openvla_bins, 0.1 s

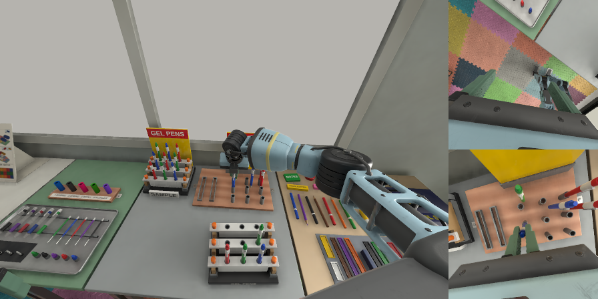R 42 105 750, 2 61 79, 100 5 -7, 11. L -448 280 315, -1 81 59, 96 -16 22, 110. Base. Head -16 36. Camera 649, 0 -81 -59

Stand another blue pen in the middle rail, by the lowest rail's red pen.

128 126 127 128 128 128 19 128 128 128 128 128 128 255 128 128 128 128 128
